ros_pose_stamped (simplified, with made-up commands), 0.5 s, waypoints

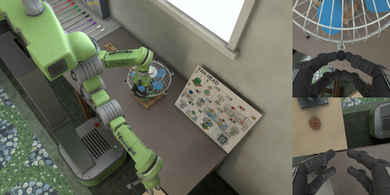R 16 -662 268, 0 0 -100, 13 99 0, 20, tips 19 -18 146, 18 18 147, -18 19 147, -18 -18 147. L 301 -276 210, -18 -10 -98, 51 -86 0, 9, tips 19 12 146, 18 -13 146, -18 -6 143, -18 6 143. Base. Camera -165 -854 1350, 35 40 -84, 75 -66 0
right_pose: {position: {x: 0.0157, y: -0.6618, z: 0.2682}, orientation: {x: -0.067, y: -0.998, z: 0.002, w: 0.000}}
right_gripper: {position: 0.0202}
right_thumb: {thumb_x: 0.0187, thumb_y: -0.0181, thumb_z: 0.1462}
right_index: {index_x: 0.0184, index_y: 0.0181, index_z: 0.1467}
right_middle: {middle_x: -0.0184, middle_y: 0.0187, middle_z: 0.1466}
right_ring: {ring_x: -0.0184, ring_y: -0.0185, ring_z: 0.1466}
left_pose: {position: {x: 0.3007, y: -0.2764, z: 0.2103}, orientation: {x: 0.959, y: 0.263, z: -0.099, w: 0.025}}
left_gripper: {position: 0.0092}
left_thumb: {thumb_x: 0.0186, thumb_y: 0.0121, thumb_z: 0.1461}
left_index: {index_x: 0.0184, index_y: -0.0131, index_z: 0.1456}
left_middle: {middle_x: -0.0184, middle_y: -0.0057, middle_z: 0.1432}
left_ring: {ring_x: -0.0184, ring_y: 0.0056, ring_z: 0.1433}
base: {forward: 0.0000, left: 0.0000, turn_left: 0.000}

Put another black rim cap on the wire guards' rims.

right_pose: {position: {x: 0.0148, y: -0.6623, z: 0.2686}, orientation: {x: -0.067, y: -0.998, z: 0.002, w: 0.000}}
right_gripper: {position: 0.0205}
right_thumb: {thumb_x: 0.0187, thumb_y: -0.0176, thumb_z: 0.1462}
right_index: {index_x: 0.0184, index_y: 0.0184, index_z: 0.1468}
right_middle: {middle_x: -0.0184, middle_y: 0.0179, middle_z: 0.1459}
right_ring: {ring_x: -0.0184, ring_y: -0.0182, ring_z: 0.1458}
left_pose: {position: {x: 0.2997, y: -0.2761, z: 0.2061}, orientation: {x: 0.959, y: 0.265, z: -0.099, w: 0.026}}
left_gripper: {position: 0.0000}
left_thumb: {thumb_x: 0.0186, thumb_y: -0.0006, thumb_z: 0.1407}
left_index: {index_x: 0.0184, index_y: 0.0056, index_z: 0.1375}
left_middle: {middle_x: -0.0184, middle_y: 0.0049, middle_z: 0.1382}
left_ring: {ring_x: -0.0184, ring_y: -0.0050, ring_z: 0.1375}
base: {forward: -0.0005, left: -0.0005, turn_left: 0.000}
